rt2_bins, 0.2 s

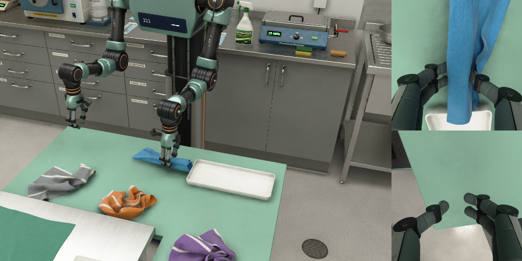R 481 -229 937, 0 0 -100, 100 0 0, 22, tips 0 -21 145, 12 19 146, -12 19 147. L 497 214 884, 0 0 -100, -100 4 0, 25, tips 0 24 146, 12 -18 148, -12 -18 147. Base. Camera 1655 821 1884, -77 -33 -55, -40 92 1

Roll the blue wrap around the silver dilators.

0 128 128 128 128 128 128 210 128 128 128 128 128 128 128 128 128 128 128 130 128 128 128 235 128 128 128 128 128 128 128 128 128 128 128 128
